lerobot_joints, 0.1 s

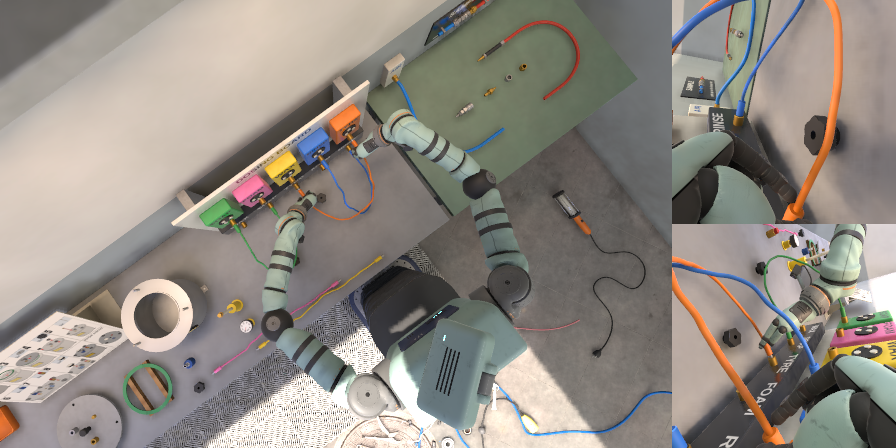R joints 64 42 -28 71 110 -88 -49, 638 -174 189, 42 2 -91, -6 100 0, 10, tips 12 24 104, 13 54 105, 5 38 54. L joints 76 38 -78 69 103 -33 -52, 637 55 56, 51 1 -86, -2 100 0, 10, tips 12 -23 104, 13 -54 105, 5 -37 54. Torso joints 245. Base. Camera 421 56 1323, 6 -3 -100, -60 -80 -1
{"right_j1.pos": 64.3, "right_j2.pos": 41.8, "right_j3.pos": -28.2, "right_j4.pos": 71.2, "right_j5.pos": 110.4, "right_j6.pos": -88.3, "right_j7.pos": -48.7, "right_grip.pos": 12, "right_thumb_x.pos": 11.6, "right_thumb_y.pos": 23.7, "right_thumb_z.pos": 104.2, "right_index_x.pos": 13.4, "right_index_y.pos": 54.3, "right_index_z.pos": 105.3, "right_middle_x.pos": 5.3, "right_middle_y.pos": 37.6, "right_middle_z.pos": 53.8, "left_j1.pos": 76.3, "left_j2.pos": 38.1, "left_j3.pos": -78.4, "left_j4.pos": 69.3, "left_j5.pos": 102.7, "left_j6.pos": -32.9, "left_j7.pos": -52.2, "left_grip.pos": 12, "left_thumb_x.pos": 12.3, "left_thumb_y.pos": -23.0, "left_thumb_z.pos": 104.3, "left_index_x.pos": 13.1, "left_index_y.pos": -53.6, "left_index_z.pos": 105.3, "left_middle_x.pos": 5.5, "left_middle_y.pos": -37.5, "left_middle_z.pos": 53.5, "t1.pos": 245.3, "forward.pos": 0.0, "left.pos": 0.0, "turn_left.pos": 0.0}

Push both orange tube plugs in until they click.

{"right_j1.pos": 62.9, "right_j2.pos": 42.6, "right_j3.pos": -28.2, "right_j4.pos": 73.8, "right_j5.pos": 110.3, "right_j6.pos": -87.9, "right_j7.pos": -47.7, "right_grip.pos": 12, "right_thumb_x.pos": 12.4, "right_thumb_y.pos": 23.6, "right_thumb_z.pos": 104.2, "right_index_x.pos": 13.3, "right_index_y.pos": 55.7, "right_index_z.pos": 105.3, "right_middle_x.pos": 5.3, "right_middle_y.pos": 36.6, "right_middle_z.pos": 59.8, "left_j1.pos": 76.1, "left_j2.pos": 38.9, "left_j3.pos": -79.2, "left_j4.pos": 71.3, "left_j5.pos": 100.7, "left_j6.pos": -31.9, "left_j7.pos": -50.1, "left_grip.pos": 12, "left_thumb_x.pos": 12.3, "left_thumb_y.pos": -23.7, "left_thumb_z.pos": 104.6, "left_index_x.pos": 12.3, "left_index_y.pos": -55.4, "left_index_z.pos": 105.8, "left_middle_x.pos": 5.5, "left_middle_y.pos": -37.5, "left_middle_z.pos": 58.5, "t1.pos": 245.3, "forward.pos": -0.1, "left.pos": 0.0, "turn_left.pos": 0.0}
